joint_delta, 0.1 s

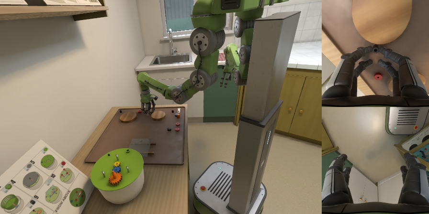R joints 48 -39 52 104 110 159 -27, 251 -385 85, 0 0 -100, 0 100 0, 126, tips 18 -74 147, 18 74 147, -18 74 147, -18 -74 147. L joints 4 5 32 67 133 130 52, 531 225 24, 0 0 -100, -22 98 0, 12, tips 18 14 147, 18 -13 147, -18 -14 146, -18 14 146. Torso joints 782. Base. Camera -328 855 647, 66 -57 -49, -70 -71 -12

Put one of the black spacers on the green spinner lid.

Ri500500500m500500500r500500500 L500500500500500500500501t500501500i500500499m500503500r500496500 B500500500
